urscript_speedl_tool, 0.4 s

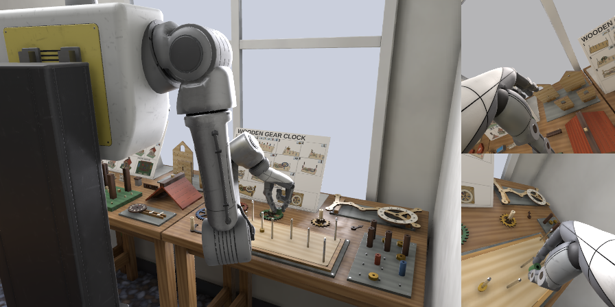R 142 487 1015, 1 100 0, 100 -1 9, 3, tips 16 37 134, 18 63 136, 7 49 68, -11 46 60. L -286 237 1386, 0 100 0, -33 0 -94, 104, tips 9 10 133, 25 -112 135, 7 -113 135, -11 -113 131. Base. Camera 607, -1 29 96, 100 2 0

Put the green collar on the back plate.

speedl(in_tool([0.013, -0.036, 0.028, 0.01, 0.00, -0.03]), a=5) # right
rq_move(255) # right
set_thumb([0.000, 0.000, 0.000]) # right
set_index([0.000, 0.000, 0.000]) # right
set_middle([0.000, 0.000, 0.000]) # right
set_ring([0.000, 0.000, 0.000]) # right
speedl(in_tool([-0.001, 0.000, 0.000, 0.00, 0.00, 0.00]), a=5) # left
rq_move(0) # left
set_thumb([0.000, 0.000, 0.000]) # left
set_index([0.000, 0.000, 0.000]) # left
set_middle([0.000, 0.000, 0.000]) # left
set_ring([0.000, 0.000, 0.000]) # left
set_base([0.000, 0.000, 0.000])
